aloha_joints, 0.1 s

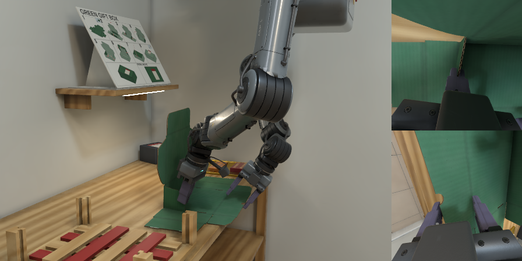R joints 41 9 -143 86 20 -72 27, 222 -45 813, 57 6 -82, 81 9 57, 60. L joints -3 26 -50 94 3 -59 50, 341 125 845, 33 -2 -94, -4 -100 0, 2. Torso joints 655. Base. Camera -161 1187 1241, 40 -90 -16, -92 -40 1
[-0.051, 0.450, -0.878, 1.632, 0.053, -1.032, 0.873, 0.02, 0.721, 0.158, -2.499, 1.507, 0.357, -1.265, 0.475, 0.64, 0.655, 0.000, 0.000, 0.000]

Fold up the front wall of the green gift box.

[-0.051, 0.445, -0.876, 1.613, 0.048, -1.017, 0.875, 0.00, 0.739, 0.169, -2.491, 1.537, 0.354, -1.273, 0.467, 0.64, 0.655, 0.000, 0.000, 0.000]
